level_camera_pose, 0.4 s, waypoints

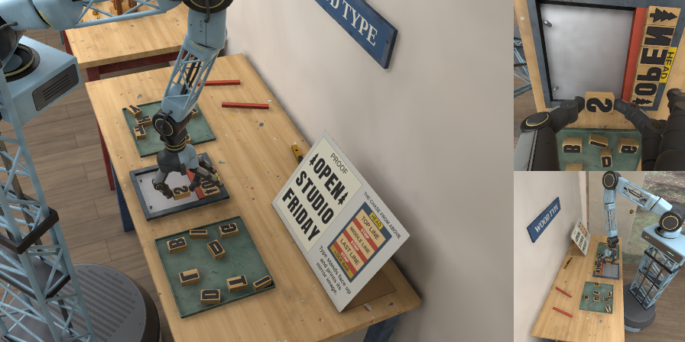R -166 1211 1126, 3 100 1, 92 -3 40, 48, tips 0 -37 176, 30 116 164, 0 34 178, -30 115 165. Base. Camera 2139, 4 71 71, 100 -5 0
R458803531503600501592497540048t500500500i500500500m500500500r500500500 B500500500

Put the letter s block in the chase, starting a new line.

R459807531502600503592497540033t500503500m500496499
